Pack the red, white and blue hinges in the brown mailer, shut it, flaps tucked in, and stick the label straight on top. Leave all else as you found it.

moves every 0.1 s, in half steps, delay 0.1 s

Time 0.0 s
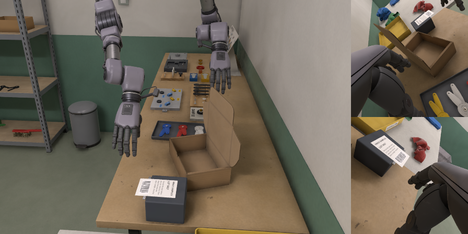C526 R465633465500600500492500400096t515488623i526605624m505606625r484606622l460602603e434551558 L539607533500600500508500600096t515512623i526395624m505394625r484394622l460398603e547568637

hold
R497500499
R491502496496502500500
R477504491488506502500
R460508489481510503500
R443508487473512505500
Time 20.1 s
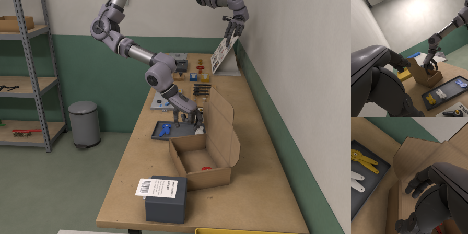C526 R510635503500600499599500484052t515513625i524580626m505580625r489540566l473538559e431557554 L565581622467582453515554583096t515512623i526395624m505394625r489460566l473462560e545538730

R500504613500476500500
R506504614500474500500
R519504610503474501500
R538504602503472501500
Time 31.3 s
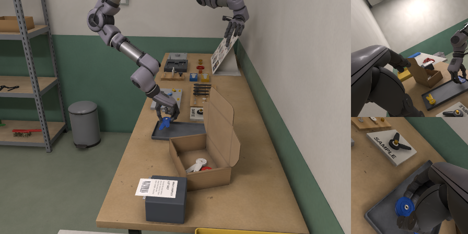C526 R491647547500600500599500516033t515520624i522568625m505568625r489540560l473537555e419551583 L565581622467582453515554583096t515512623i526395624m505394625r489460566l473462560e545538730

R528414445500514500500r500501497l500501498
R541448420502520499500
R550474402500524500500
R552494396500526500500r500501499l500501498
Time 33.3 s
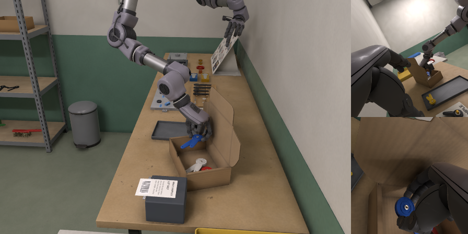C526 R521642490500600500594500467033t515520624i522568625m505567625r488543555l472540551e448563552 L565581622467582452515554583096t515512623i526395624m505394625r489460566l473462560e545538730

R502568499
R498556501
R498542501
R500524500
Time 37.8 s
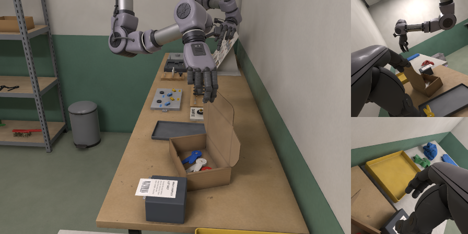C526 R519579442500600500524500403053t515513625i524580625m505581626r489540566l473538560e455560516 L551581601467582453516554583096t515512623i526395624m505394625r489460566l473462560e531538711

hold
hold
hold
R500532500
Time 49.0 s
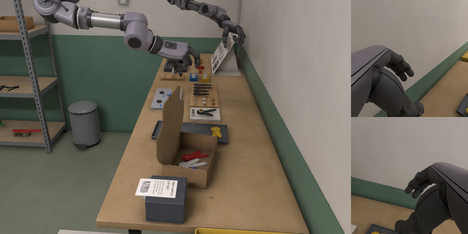C526 R511582519542584536591464478052t515513624i523580626m505580625r489540566l473538559e391532527 L569583612489579439422531554052t515487624i523420625m505420625r489460566l473462560e500535712

R484504517515536499500
R485504515513534500500
R491504509509522500500
R497502504
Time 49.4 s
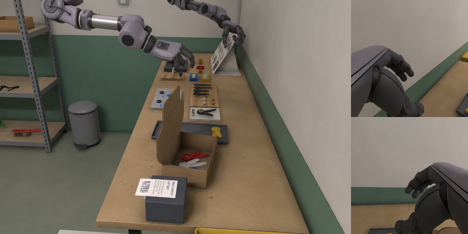C526 R507582522552579532580468449052t515513624i523580626m505580625r489540566l473538559e389536550 L569583612489579439422531554052t515487624i523420625m505420625r489460566l473462560e500535712

hold
hold
hold
hold
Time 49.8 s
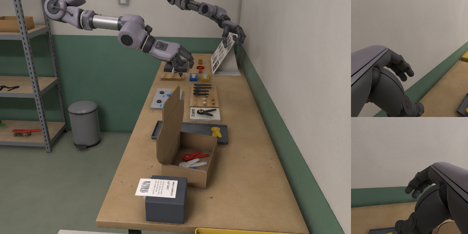C526 R507582523553579532578469446052t515513624i523580626m505580625r489540566l473538559e390537553 L569583612489579439422531554052t515487624i523420625m505420625r489460566l473462560e500535712

B500498501
B501492503
B502483507
B503474511
B504465514
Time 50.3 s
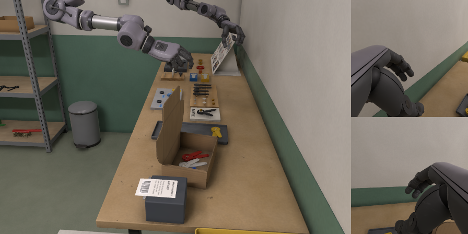C526 R507582520553579532579469447052t515513624i523580626m505580625r489540566l473538559e389537550 L568582610490579439421531554052t515487624i523420625m505420625r489460566l473462560e498535709

B506456517
B507449520
B508443523
B508436526
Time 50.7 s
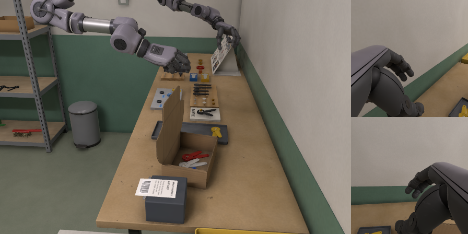C526 R503582507551579534581469451052t515513624i523580626m505580625r489540566l473538559e384537531 L560583599493579439419531550052t515487624i523420625m505420625r489460566l473462560e486535695

B509432527
B510429529
B510428529
B510426530
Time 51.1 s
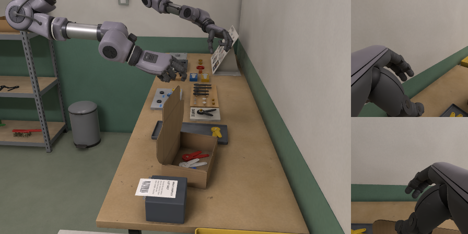C526 R498582484548579538585469457052t515513624i523580626m505580625r489540566l473538559e378537499 L548583580497579439415531543052t515487624i523420625m505420625r489460566l473462560e467535670

B510427529
B510429529
B510431528
B509435527
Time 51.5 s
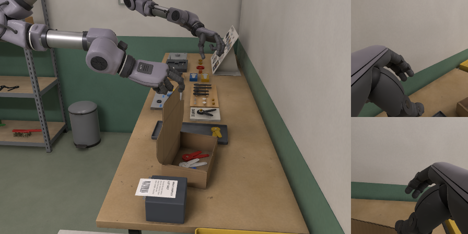C526 R495582462545579542588469463052t515513624i523580626m505580625r489540566l473538559e374537464 L538583561502579439412531537052t515487624i523420625m505420625r489460566l473462560e448535642

B508441524
B507445522
B506453519
B505461516
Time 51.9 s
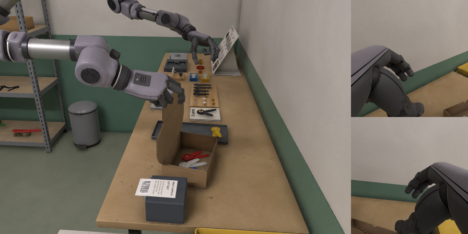C526 R494582437542579545590469471052t515513624i523580626m505580625r489540566l473538559e373537434 L528583540507579439410531530052t515487624i523420625m505420625r489460566l473462560e434535617

B504470512
B502479508
B501487505
hold
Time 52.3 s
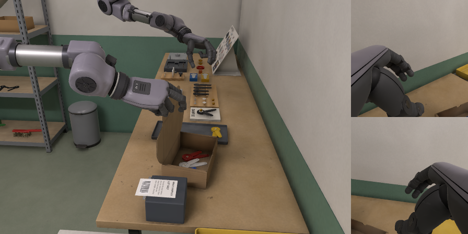C526 R494582426540579547591469474052t515513624i523580626m505580625r489540566l473538559e373537418 L525583530509579439409531526052t515487624i523420625m505420625r489460566l473462560e428535603

hold
hold
hold
hold
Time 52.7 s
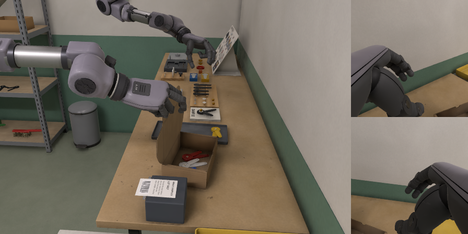C526 R494582425540579547591469474052t515513624i523580626m505580625r489540566l473538559e373537416 L524583529509579439409531526052t515487624i523420625m505420625r489460566l473462560e427535602

R489526506510498506500t500504500i500497500m500497500 L488526499496502509500t500496500i500503500m500503500
R480556513520498512500t500506500i500495500m500495500 L476556497491502521500t500494500i500505500m500505500
R472578515527498517500m500495500 L466578495486504530500
R469584518530498518500t500501500i500499500m500499500 L461584495485504532500i500502500m500501500
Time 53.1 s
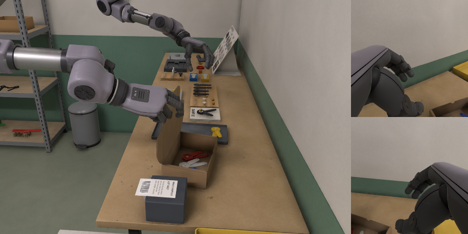C526 R492588426536577552593474473047t515516624i523578626m505578625r489540566l473538559e374537416 L522588529504577437407526526047t515484624i523422625m505422625r489460566l473462560e427535601

R469586518530496518500t500506499i500497499m500497499r500500499l500500499 L462586497485504532500t501486498i499507499m500506499r500500498l500500498
R470580516527496517500t500501500i500499500m500499500r500500501l500500501 L464580496487504532500t499500500i500501500m500501500r500499500l500501500
R475566513524496515500t500502500i500498500m500498500r500499500l500500501 L471566497489504526500t500491498i500506499m500506499r500500499l500500499
R481550510517498511500t501508499i500495499m500495499r500500498l500500499 L478550496492504520500t499506501i500498501m500499501r500500501l500500501
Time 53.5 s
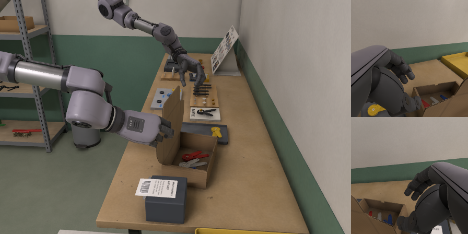C526 R486604431526569568596492471039t515521624i523574625m505574625r489540565l473538559e377539414 L513605527486569429404508526032t516474624i523428625m505427625r489460565l473462559e430539599

R489526506510498506500t500499500i500499500m500499500r500499500l500500499 L487526498497502511500i500498500
Rt500498500i500501500m500501500r500500501l500500499 L496510500
Rl500500501 Lm500499500
L501500502500500500500
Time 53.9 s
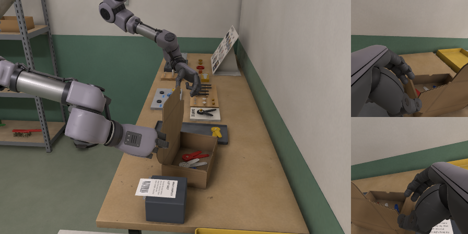C526 R483611432522564574596499472036t515521624i523573625m505573625r489540566l473538559e379541414 L510611526479564426404500528038t515479625i523426625m505426626r489460566l473462559e431542597

hold
hold
R504512512t500501500i500499500m500499500 L496510488t500497500i500501500m500502500
R508522523t500505500i500496500m500496500 L492520477t500494500i500504500m500505500
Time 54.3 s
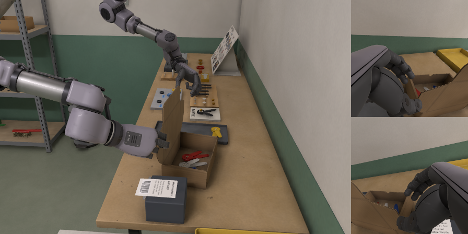C526 R483611432521564574596499473039t515520624i523574625m505574625r489540566l473538560e379541413 L510611527479564426404500528039t515480625i523426625m505426625r489460566l473462559e431542597

R510528533 L490528469t500494500m500505500
R510528536i500496500m500496500 L490530467t500494500i500504500m500505500
R510528533t500503500i500496500m500496500 L490528467t500495500i500504500m500505500
R509526529t500503500i500496500m500496500 L491524471t500495500i500504500m500505500
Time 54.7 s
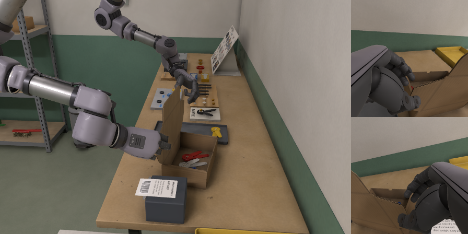C526 R485617439522564574596499472030t515524624i522569625m505570625r489540566l473538560e381547425 L508617520479564426404500528027t515473625i523430625m505432625r489460566l473462559e428548587

R508522523i500496500m500496500 L492520477t500495500i500504500m500505500
R506516520t500503500i500496500m500496500 L495516482t500495500i500504500m500505500
R504508512t500503500i500496500m500496500 L496510488t500495500i500504500m500505500
Rt500503500i500496500m500496500 Lt500495500i500504500m500505500
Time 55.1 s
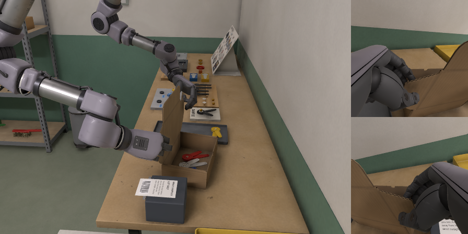C526 R486621444522564574596499472022t515527624i522564625m505565625r489540566l473538560e384551433 L507621515479564426404500528016t515467625i522435625m505438625r489460566l473462559e426551578

R500500500t500503500i500496500m500496500 Lt500495500i500504500m500505500
Rt500504500i500496500m500496500 Lt500495500i500504500m500505500
Ri500496500m500496500 Lt500495500i500504500m500506500
Rt500504500i500495500m500495500 Lt500495500i500504500m500506500
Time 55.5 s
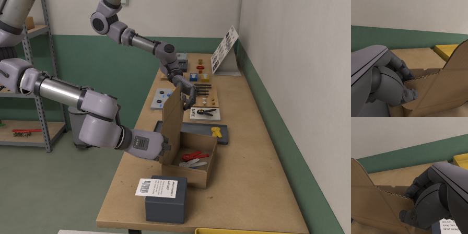C526 R486621444521564574596499472014t515531624i522560625m505560625r489540566l473538560e384551434 L507621515479564426404500528004t515461625i522440625m505444626r489460566l473462559e426551577

Rt500504500i500495500m500495500 Lt500498499i500505500m500501499
Ri500495500m500495500 Li500505500m500500499
Rt500504500i500495500m500495500 Li500505500
R504500500498492501500t500504500i500496500m500496500 L504500498500508500500m500501499
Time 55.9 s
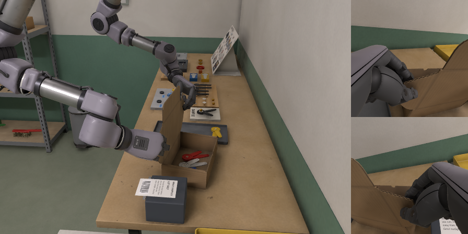C526 R486621444521564574596499472004t515535624i521554625m505554625r489540566l473538560e384551434 L507621515479564426404500528001t515461625i521445625m505445626r489460566l473462559e426551577

R509500500496478502500t500504500m500497500 L509500495504524498500t501492498i500502499m500504498r500500499l500500499
R514500497494466501500t500502499i500498499m500499499 L515500494505534497500t502485495i500504497m500507497r500500497l500500497
R516500496494462501500t501508497i500495498m500497498r500500498l500500498 L516500492505538497500t502481494i500506497m500508497
R517500498494460501500t501514495i499492497m500494497r500500497 L514500493505540497500t502483494i499508497r500500497
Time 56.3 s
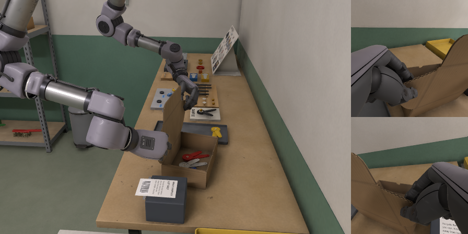C526 R487621444511566574599500485000t515537625i521552626m505552626r489540566l473538560e388553431 L508621515470566431408500540000t515460624i521445625m505446625r489460565l473462558e431554578

R517498498496462500500t501515495i499492497m500494497l500500497 L513498491505540497500t502484494r500500497l500500498
R516498501496460500500i499491496r500500497 L511498492505540497500l500500498
R514498502495460498500t501515494r500500497l500500498 L511498490504538498500r500500497l500500498
R515498503495460498500l500500498 L512500489503538496500m500506497r500499497l500500498
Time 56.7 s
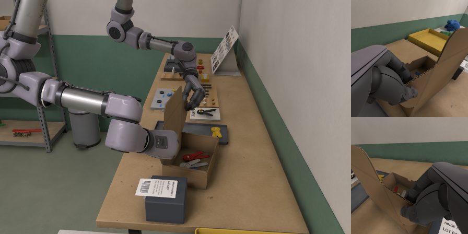C526 R490621443488569571599500516000t515537624i521552625m505549624r489540563l473538557e398559426 L510621514452569446425500567000t515459625i521445625m505448625r489460561l473462555e442559577

R515498503495462498500t501516494i499491497r500500497l500500498 L511500487504540495500
R516498505493460499500 L511498487504540495500m500505497r500499497l500499498
R517498507492460497500m500497499r500501497l500501498 L509498486503540494500
R516500510494462497500 L509500486505538493500
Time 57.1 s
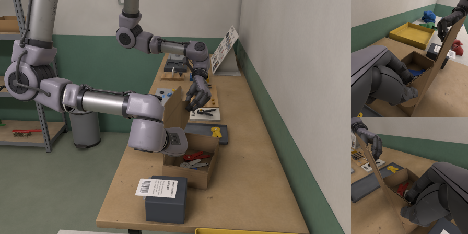C526 R492621444471573562591500543000t515537624i521552626m505548624r489540559l473538554e410564426 L512621512442572462446500584000t515460625i521445625m505448625r488459557l473462553e452564570

R514500509494462497500 L507500483505538493500r500499499l500499499
R515500510493462495500r500501498l500501498 L506498481504538491500
R515498512492462493500 L504498482503538489500
R516498514491462491500 L504498478502540487500t501483493m500504498r500499500l500499499
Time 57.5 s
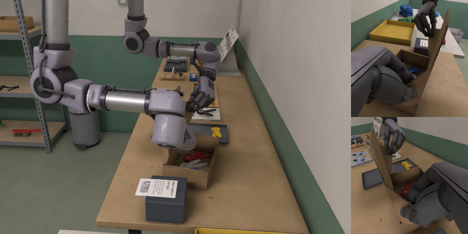C526 R494621445460576551578499562000t515536624i521551626m505548624r488541557l473539553e422567430 L513621510439576478467500594000t515460625i521445625m505448625r488458556l472461552e460568560

R516500518490462489500r500501499l500501499 L505500475502538487500
R521502518492468489500 L507502474500532487500
R527506517497478490500 L512506471494522489500
R529510521503482489500 L512508467492518493500
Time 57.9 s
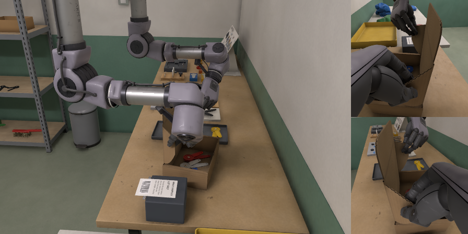C526 R498621447454582535559498581000t515537624i521551625m505549624r488542556l472540551e434569438 L515621506443582495494501600000t515460624i521446625m505448625r488457556l472460551e466569547

R527510526508480489500 L507508462489518497500
R525512525508478494500 L508512464490520498500
R529520516504480500500 L516520471496520502500i500505498m500508496
R532528506501482506500t504516495i500495498m500493496 L526528477503518505500
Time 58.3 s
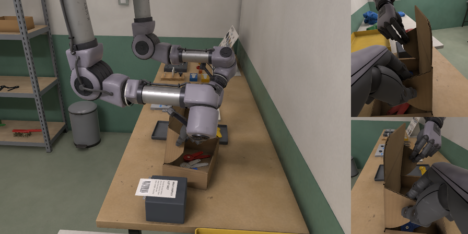C526 R504623451454583532546492588000t514537624i521549625m505551626r488543556l472540551e443569442 L518623500444583498508508599000t513459624i521447625m505445626r488457556l472460551e472569540

R533534499497484508500 L528534481505516506500t504484494i500504498m500510494
R531538495497484511500 L528540485508514507500
R526540493495484512500 L526542489510516506500
R522540491495484512500m500491495 L524540494510516506500
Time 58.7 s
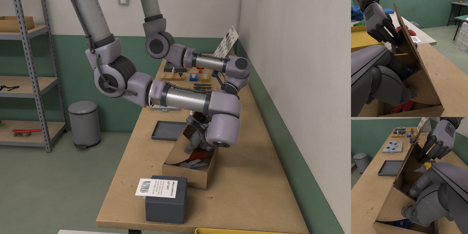C526 R511629450445580525536496593000t514538624i521550625m505552626r488543556l472540551e459566441 L524629497440579508519504598000t514459624i521447624m505445626r488457556l472460551e486566532

R517538489497486511500 L521540501508514507500
R510528488499490507500 L513530504507508505500
R503514494500496504500 L505516504504504503500
R499506498
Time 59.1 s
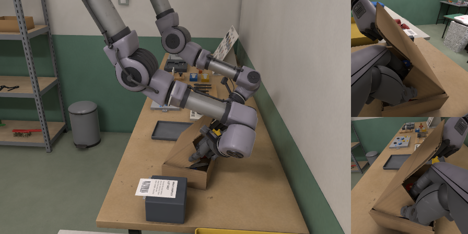C526 R513635447437575519527499596000t516538624i521551625m505550625r488543556l472540551e474561437 L528635498437575518528500596000t515459624i521445625m505446625r488457556l472460551e500560527

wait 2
R498502501 L499504503t501492498i500504499m500504498
L501504502t500501500i500501500m500501500
Li500499500m500499500
L505504502501498497500
